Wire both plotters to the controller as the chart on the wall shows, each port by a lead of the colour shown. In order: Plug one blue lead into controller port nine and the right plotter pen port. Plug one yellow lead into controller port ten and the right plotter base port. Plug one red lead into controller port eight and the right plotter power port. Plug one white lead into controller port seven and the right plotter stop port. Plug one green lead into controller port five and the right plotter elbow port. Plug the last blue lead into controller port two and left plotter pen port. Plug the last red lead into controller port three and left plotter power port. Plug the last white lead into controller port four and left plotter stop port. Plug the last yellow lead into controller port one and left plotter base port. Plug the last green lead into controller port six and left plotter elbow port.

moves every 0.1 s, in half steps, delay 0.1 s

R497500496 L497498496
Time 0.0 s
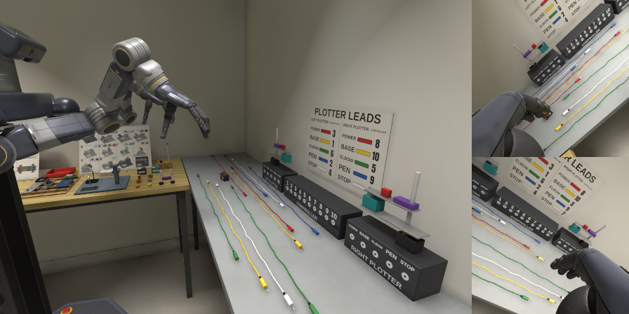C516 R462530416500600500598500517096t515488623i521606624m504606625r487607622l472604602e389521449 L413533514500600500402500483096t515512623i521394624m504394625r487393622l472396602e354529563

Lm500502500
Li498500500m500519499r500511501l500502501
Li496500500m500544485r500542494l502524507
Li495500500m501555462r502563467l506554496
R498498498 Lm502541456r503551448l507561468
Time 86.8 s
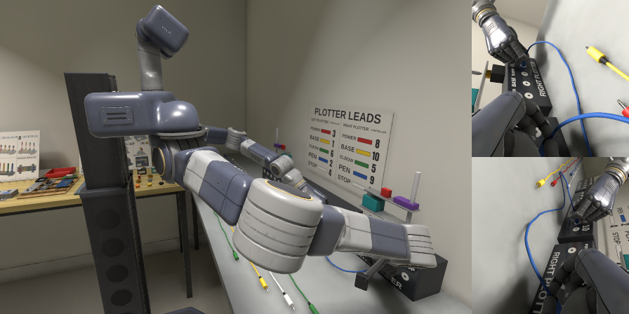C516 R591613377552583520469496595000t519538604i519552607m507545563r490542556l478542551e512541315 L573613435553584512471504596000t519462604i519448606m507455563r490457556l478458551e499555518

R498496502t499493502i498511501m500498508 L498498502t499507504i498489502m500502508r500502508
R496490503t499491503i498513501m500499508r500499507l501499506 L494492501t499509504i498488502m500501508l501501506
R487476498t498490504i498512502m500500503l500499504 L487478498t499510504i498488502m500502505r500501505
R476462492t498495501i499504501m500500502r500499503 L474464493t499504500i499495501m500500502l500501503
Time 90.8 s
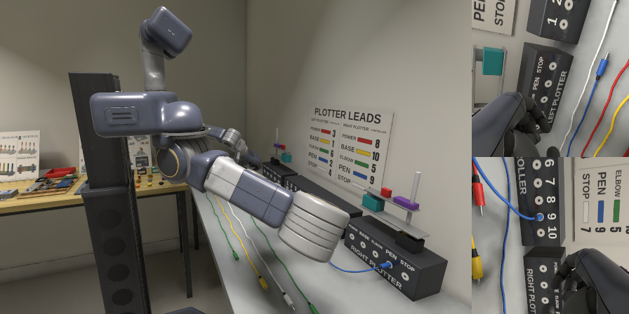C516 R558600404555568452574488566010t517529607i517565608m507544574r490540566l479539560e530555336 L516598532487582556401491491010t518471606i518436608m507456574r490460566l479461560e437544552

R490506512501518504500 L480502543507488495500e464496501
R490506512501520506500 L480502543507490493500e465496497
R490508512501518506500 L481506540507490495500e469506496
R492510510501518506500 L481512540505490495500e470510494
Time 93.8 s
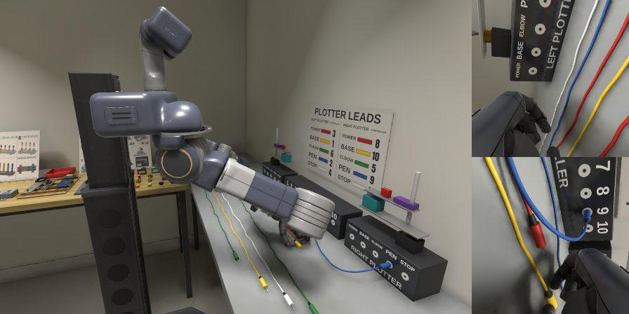C516 R550623414522575438596496529010t516529606i517565608m507544574r490540566l479539560e538566366 L503612561483575563405503470010t518471606i518436608m507456574r490460566l479461560e416550548

hold
Rt502503501i501495500
Rt501504500
hold
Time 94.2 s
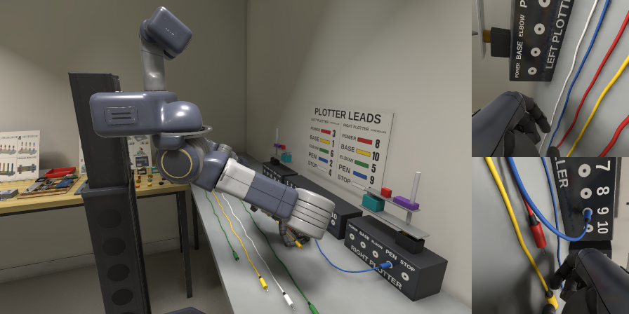C516 R550623414522576438596496529009t516530606i518564607m507544574r490540566l479539560e538566366 L503612561483576563405503470010t518471606i518436608m507456574r490460566l479461560e416550548

Rt501503500i500495500
hold
Ri501495500
Rt501502500i501495500
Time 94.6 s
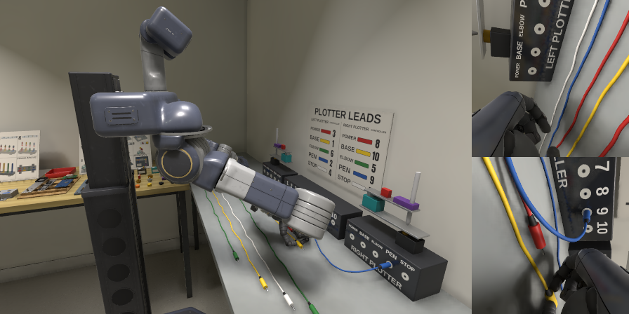C516 R550623414522576438596496529003t517534606i518560608m507544574r490540566l479539560e538566366 L503612562483576563405503470010t518471606i518436608m507456574r490460566l479461560e416550548

Ri501495500
Rt501499500i500499500
Rt501506497i501493496m500500499r500500498l500501498
Rt502514492i503486491m500500497r500500497l500500497
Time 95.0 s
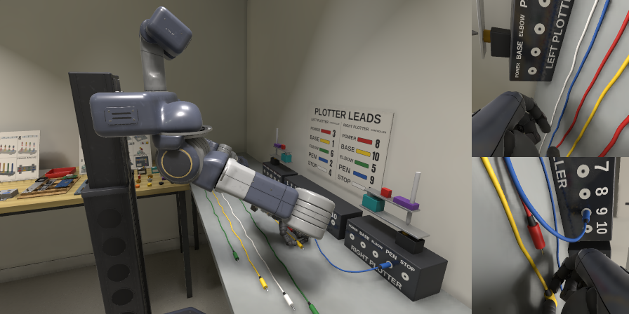C516 R550622414522576438596496529002t517534606i518558608m507544574r490540566l479539560e538566366 L503612562483576563405503470010t518471606i518436608m507456574r490460566l479461560e416550548

Rt503519489i504482488
Rt503518489m500500497r500500497l501500497
R498496498t503519489i504481488m500500497r500500497
R498486498m500500497l501501498
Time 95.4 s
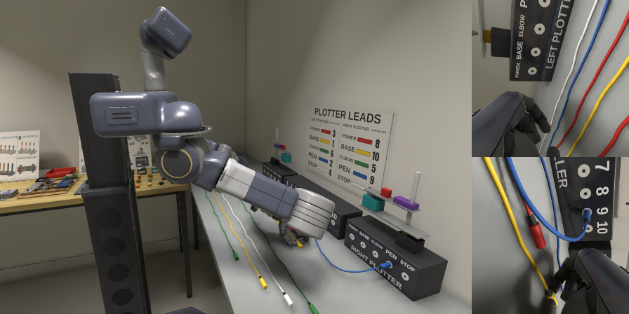C516 R550623414522576438596496529001t517535606i518558607m507544571r490540564l479539557e538566366 L503612561483576563405503470010t518471606i518436608m507456574r490460566l479461560e416550548

R498474500t502517490i503483489m500500497r500500497l500501498
R496464503t502513492i503487492m500500497l500500498e507482507
R495458507t501509495i501491495m500500497r500501497l500500498e513472512
R496456511m500500497r500501497l500501498e521450522
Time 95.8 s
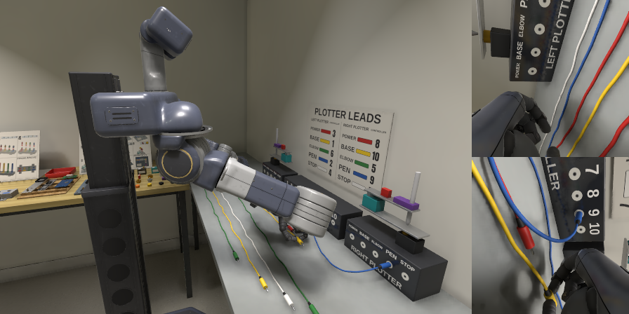C516 R549618414522576438595497529001t517535606i518557608m507544567r490540560l479540554e539564366 L503612561483575563405503470010t518471606i518436608m507456574r490460566l479461560e416550548

R496458511t501509495m500500497l500501498e522438530
R496464511i502490494r500501498e518446527
R495480505i502491495m500501498l500501499e509470515
Rr500501499
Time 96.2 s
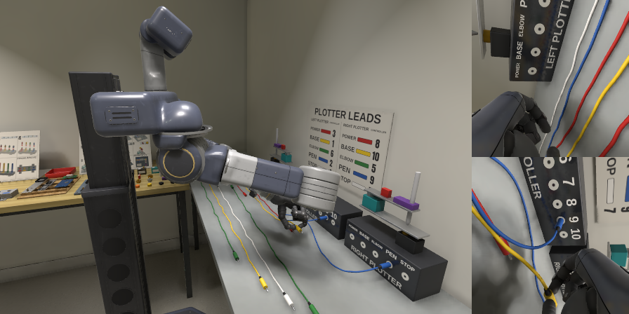C516 R549609417522576438595496530001t518535606i518557608m507544564r490541557l478541551e543553372 L503612562483576563405503470010t518471606i518436608m507456574r490460566l479461560e416550548

Rr500501499
R500500498
R501500496
R504500481e502482487
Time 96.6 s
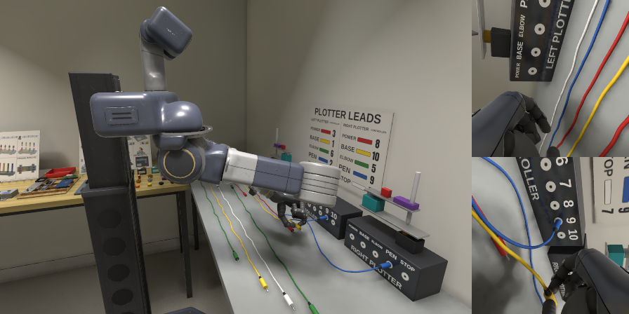C516 R548608417522576438595496529001t518535606i519557608m507545562r490542556l478542551e543552372 L503612561483575563405503470010t518471606i518436608m507456574r490460566l479461560e416550548

R509498464e505456475
R513498451e504444467
R515500442e498450458
R517500440e493464442
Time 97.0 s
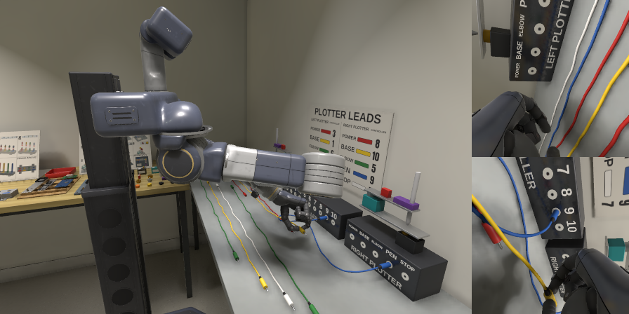C516 R551608411522576438595496530001t518535606i519557608m507545562r490543556l478542551e544544367 L503612562483576563405503470010t518471606i518436608m507456574r490460566l479461560e416550548

R517498442e487476443
R517498442e485476442
R515500442
R516498444
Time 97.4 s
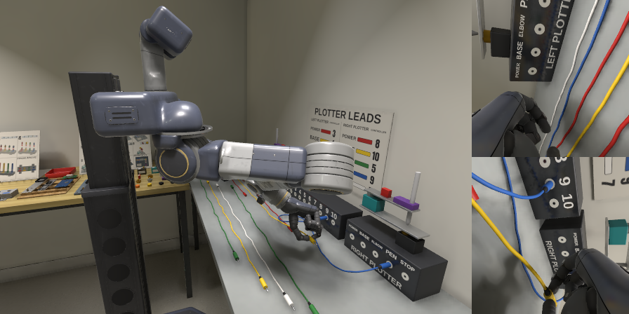C516 R555608398522576438596497529001t518535606i519557608m507545562r490543556l478542551e541537354 L503612561483575563405503470010t518471606i518436608m507456574r490460566l479461560e416550548

R514498446e474488442
R514500455e476492450
R510500466
R504498481
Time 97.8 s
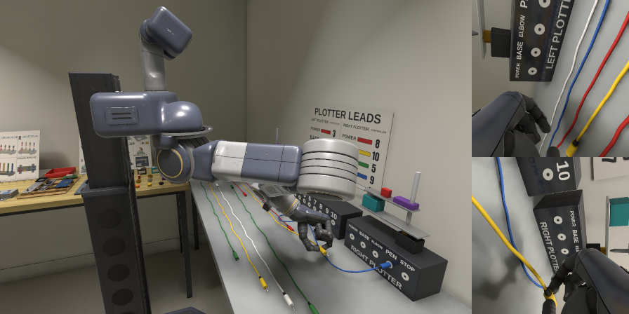C516 R558608387522576438595497530001t518535606i519557608m507545562r490543556l478542551e536534342 L503612561483575563405503470010t518471606i518436608m507456574r490460566l479461560e416550548

hold
hold
hold
L493516504
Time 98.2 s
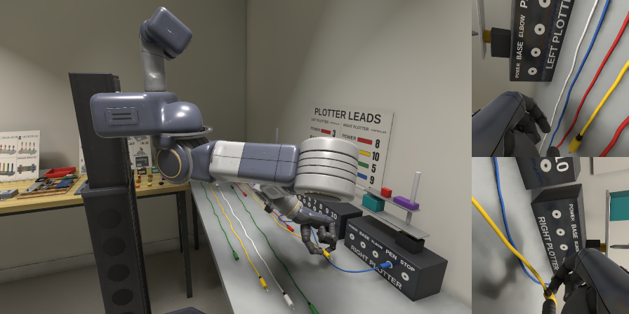C516 R559608384522576438595497530001t518535606i519557608m507545562r490543556l478542551e535533340 L503612561483575563405503470010t518471606i518436608m507456574r490460566l479461560e416551548

L488534511
R498500498 L488540511500500498500
L493536505
L496528501
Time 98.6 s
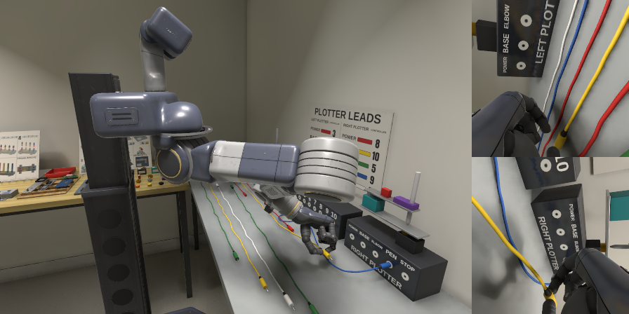C516 R559608384522576438595497529001t518535606i519557608m507545562r490543556l478542551e535533340 L502620563483576563405504470010t518471606i518436608m507456574r490460566l479461560e414554546

L498520498
L498510498
L498504498500498500500
Lt501500501
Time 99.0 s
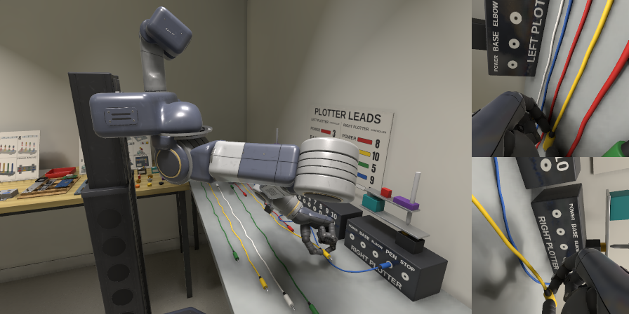C516 R559608384522576438595496529001t518535606i519557608m507545562r490543556l478542551e535533340 L501623563483576563405504470010t517471606i517435608m507456574r490460566l479461560e414557545

L498504498500500500500
hold
hold
Lt502501501
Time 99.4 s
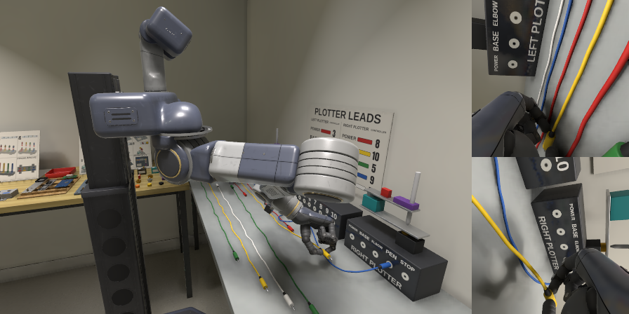C516 R559608384522576438595497529001t518535606i519557608m507545562r490543556l478542551e535533340 L501623563483575564405504470010t517470606i517435608m507456574r490460566l479461560e414557545

Lt502497501i501505500
Lt501496501
Li501505500
Lt501497500i501505500
Lt501498500i501505500
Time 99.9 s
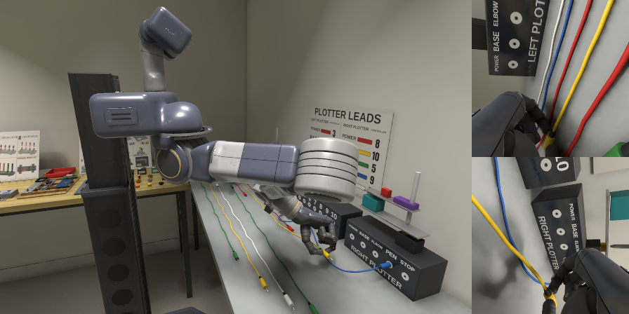C516 R559608384522576438595497529001t518535606i519557608m507545562r490543556l478542551e535533340 L502623563483575564405504470005t517467606i518438608m507456574r490460566l479461560e414557545

Lt501498500i501506500
Lt500498500i500506500
hold
L496506499t501494497i501508496m500500499r500500499l500500499
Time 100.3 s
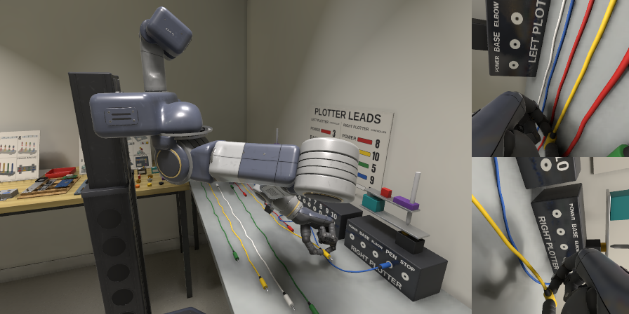C516 R559608384522576438596497529001t518535606i519557608m507545562r490543556l478542551e535533340 L502622563483575564405505470002t517466607i518442609m507456574r490460566l479461560e414557545

Lt502486492i503515491m500500497r500500497l501500497
Lt503480487i505520486
L496498499m500500497r500500497e505492503
L495488497m500500497r500500497l501500498e503484506
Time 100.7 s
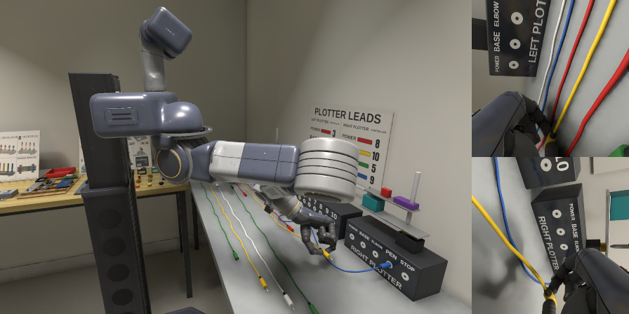C516 R559608384522576438595497529001t518535606i519557608m507545562r490543556l478542551e535533340 L502622563483575563405504470000t517465606i518442609m507456571r490460564l479461557e414557545

L499474496t503481488i504519487m500500497l501500498
L501464494t502486491i503515490m500500497r500500497l500500498
L502458489t501490494i502511493m500500497r500500497l500500498
L502454487t501491495m500500497l500500498
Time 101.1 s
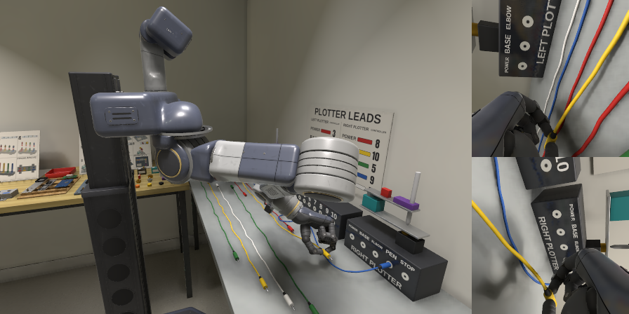C516 R559608384522576438595497529001t518535606i519557608m507545562r490543556l478542551e535533340 L502617563483576563405504470000t517464607i519442609m507456567r490460560l479461555e414554546

L503458485i502511494m500500497r500499497l500499498
L504466487m500500497l500499498
L500480492
Lm500499499r499499499l500499499
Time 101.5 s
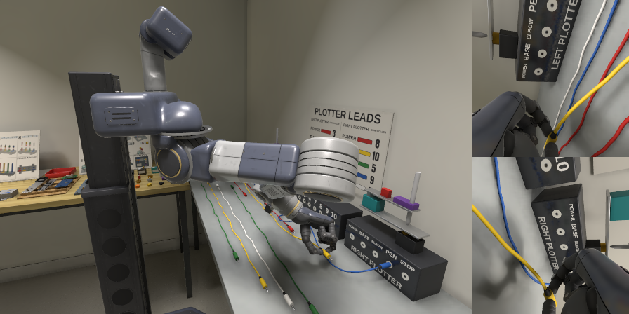C516 R559608384522576438595497529001t518535606i519557608m507545562r490543556l478542551e535533340 L503609560483576563405504470001t517465607i519443609m507456564r491459557l479460552e415550547

hold
L498498500
R500498500500498500500 L499498496r500499499l500499499
R511496502500492498500 L508496476502504500500e517500505
R520494506502484498500 L517494452502508500500e532506508
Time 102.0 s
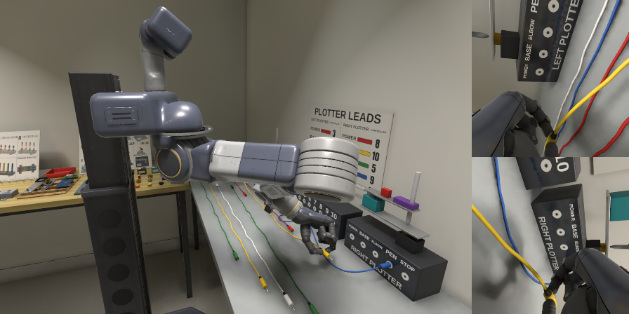C516 R559608384522576438595497530001t518535606i519557608m507545562r490543556l478542551e535533340 L503608560483576563405504470001t517465607i520443609m507455563r490458557l478459551e415550547

R518494507504474497500 L525494432504516499500e538512509
R513494504503466495500 L529494419506522499500e544516508
R509496502505462493500t501510494i502489493 L531490408508528498500e552518506
R506498501505464495500t501513493i502487492 L531490406508532498500e556514505
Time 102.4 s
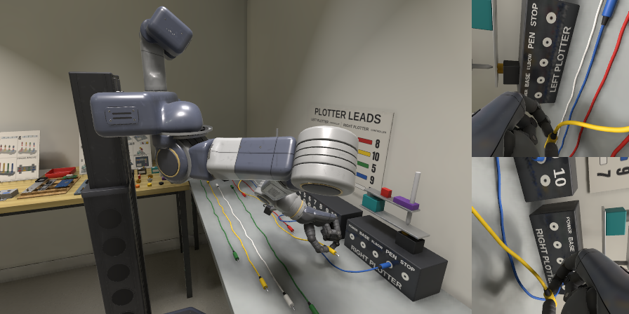C516 R564607386535576445588494547001t518535606i519557608m507545562r490543556l478542551e532527336 L508607546491574567402505481001t517465607i520443609m507455563r490458556l478458551e423552549

R504498501504470497500t502514492i502486490 L525494422506528499500
R504498501502478498500t502516491i501484489 L519496443506522499500
R502498502502482498500t502515491 L517496452504520499500t502490495r500499500
R502498502504482497500t502511494i502488492m500500499r499501499l500501499e474502472 L517496452504520497500
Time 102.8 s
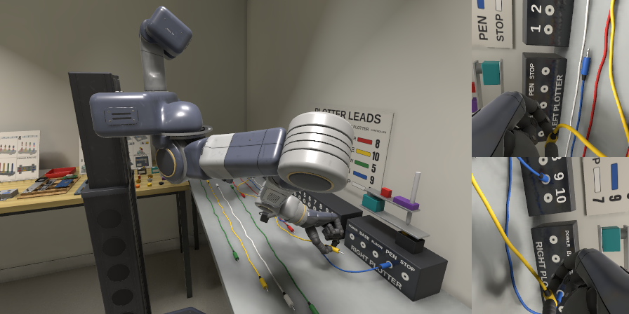C516 R566607387549575456575490566001t517535606i519557608m507545562r490543556l478542551e526522329 L515605529506570571400507502001t517465607i520443609m507455563r490458556l478458551e433555550

R502498500504482499500t502508496i501491494e466510464 L517496450504520497500
R502498500502482500500 L515494450502520500500
R502498502502482498500m500500501l500499501 L515494452502520500500
R502498502502482498500 L517496454504520499500e536500499
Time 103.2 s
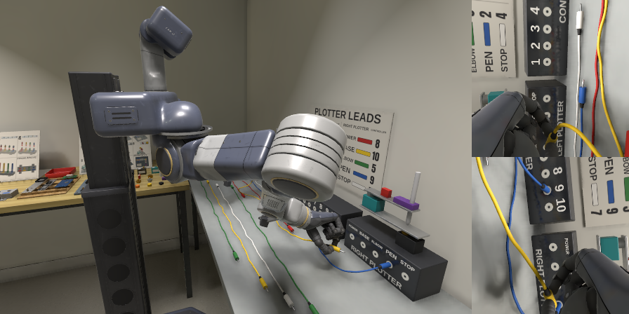C516 R567606388554576464566488574002t518535606i518557608m507545562r490543555l478543550e520523323 L519605520517568571402507516001t517465607i520443609m507455563r490457556l478458550e440556550

R504498501502482500500 L517496454504520499500e536500499
R504498501502482500500 L515496454502520498500e532500496
R502498500502484500500 L515496454500520498500
R502498500502482500500 L517496452502522500500
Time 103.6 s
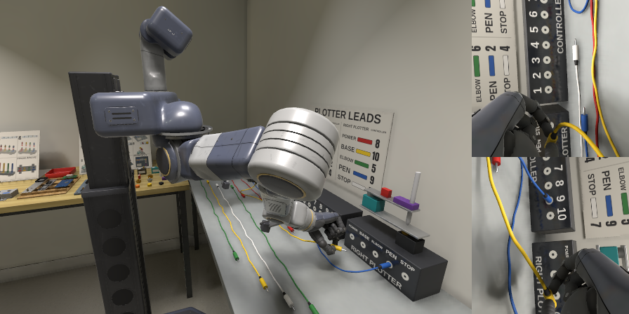C516 R568606389560575473553487584002t518535606i519557608m507545563r489543555l477542551e516521319 L524604508530566569406507533001t517465607i520443609m507455563r490457556l478458550e448556549

R505498503502476500500 L526498436502528502500
R507498503502470500500 L535498420500534502500
R507498503502468502500 L538498413501536504500e568492483
R506500501500468502500t500511494i502490494l501500500 L540500411501536506500t502488493i501512492e575486477
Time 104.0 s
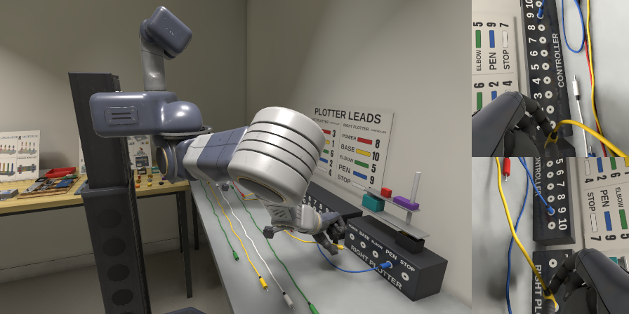C516 R570606390564575485537486592002t519535606i519557608m507545563r489543555l477542551e509521315 L531603493543566562415506552001t517465607i520443609m507455563r490457556l478458550e458557547

R507500503500468502500t500513493i502488493r500500501 L542500410499536506500t502490495i501510494e572484474
R507498503498468502500t501515491i502486491 L540500411500534508500t502488493i501512492e572482470
R507498503496470503500t502517490i502484489 L540498411500532510500t502487493i500514491e574476463
R505500505496472501500t503518489i503482487 L542498410500532510500t503484491i503516490
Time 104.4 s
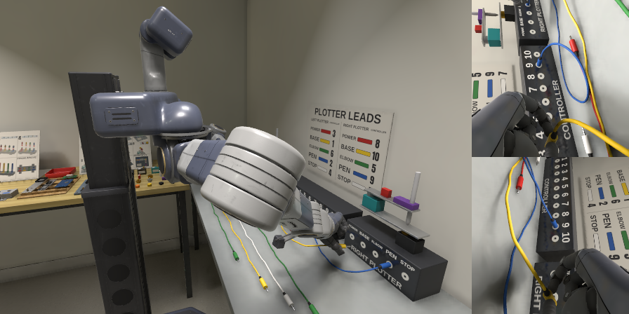C516 R571606391565576499517487598001t518535606i520557608m507545563r489543556l478542551e502525310 L540603475553568551430502571001t517465606i521443609m507455563r490457556l478458550e475553541

R507500503496472501500i504483488r500500499 L543500408502530510500t503482489i504517488
R507500503496472501500t501514492i503487491m500500499e495540495 L543500408502528512500t503480487i504519486
R507500505496474501500t500510495i502490494l500501499 L543500408502526512500t503479486
R507500505494474501500 L544500410502524510500e562470431
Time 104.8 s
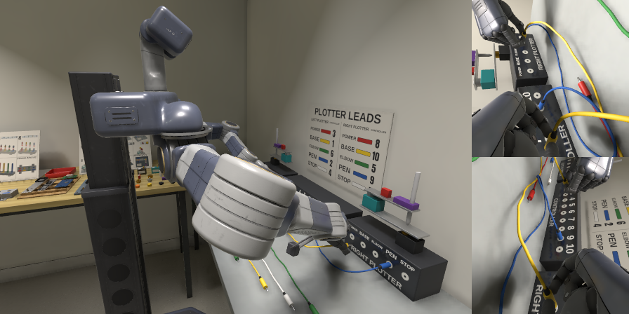C516 R573606392562577512492491599001t518535606i518557608m507545562r490543556l478542551e500533308 L551604451558572538451494587001t518465607i518443609m507455563r490457556l478458550e492548529

R507502507494474501500t501509495i502491494 L547506417502520510500i504520485e555472428
R510504508494476499500i502491495m500500501l501500501 L551512429502516508500
R518508509496482499500 L551518447501512506500
R525514511498490500500 L546522466
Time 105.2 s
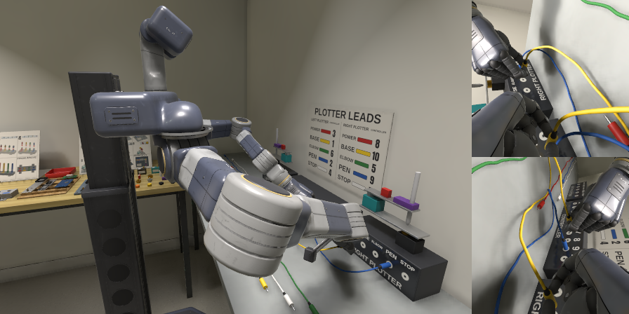C516 R576607393559578521473495596001t518535606i519557608m507545562r490543555l478543550e503537310 L563606432557576531465489593001t518465607i519443609m507455563r490457556l478458550e504542513

R527516511498496500500 L537524482500502500500
R520516510 L527520493
R511508506 L514510499t502481488i504518487
Lt502485491i503515490m500500499r499500499
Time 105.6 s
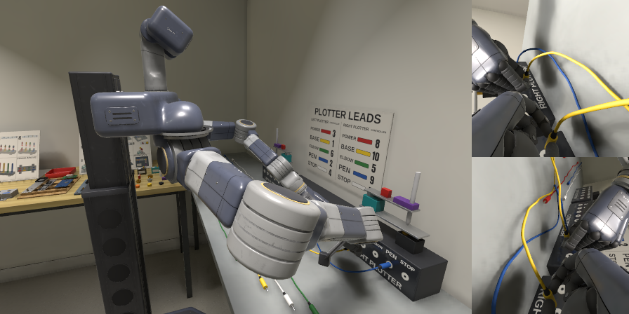C516 R581611395558579522468496595001t518535606i519557608m507545563r490543555l478542551e509541313 L571610426557577530468488594001t518465607i519443609m507455563r490457556l478458550e508544505

Lt501490494i502510493
R496498501 Li502510494
hold
hold
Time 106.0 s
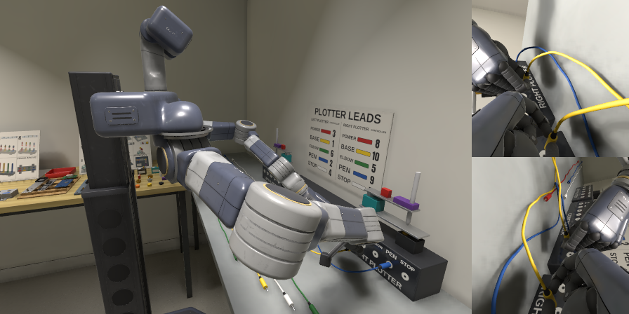C516 R582611396558579522468496595001t518535606i519557608m507545563r490543555l478542551e510541313 L572611426557577529468488594001t518465607i518443609m507455562r489457555l478458550e508545505

R498498502 L498500502
L497500505
R496498503
hold
hold
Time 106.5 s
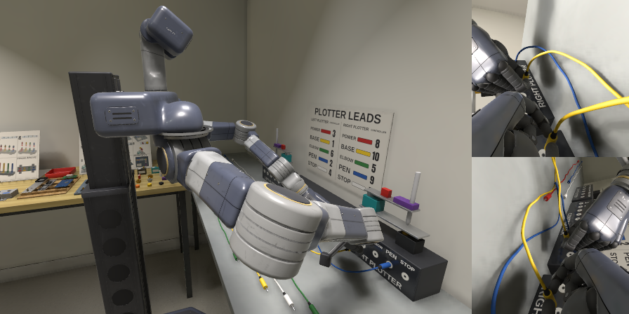C516 R582612396558579522468496595001t518535606i519557608m507545563r490543555l478542551e510541314 L572611427557577529468488594001t518465606i518443609m507455562r489457555l478458550e508545506

hold
R505498505498498502500 L504498501500508502500
R510496508 L511498502498514502500e504482497
R512496508 L513498504
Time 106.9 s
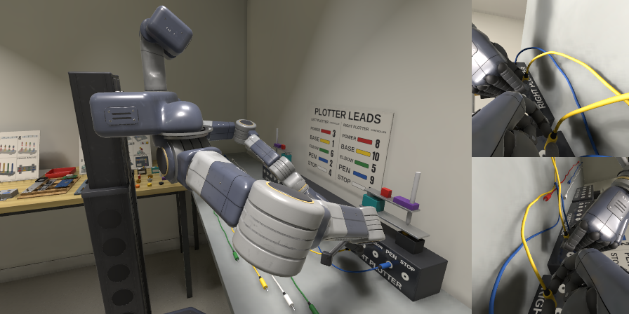C516 R583611396557579522468497595001t518535606i519557608m507545563r490543555l478542551e511541314 L573611427557577527472487595001t518465606i518443609m507455562r489457555l478458550e508544506

R507498505 L509498504
R507498503 L505498503
R507498503 L505498503
R505498503 L505498503
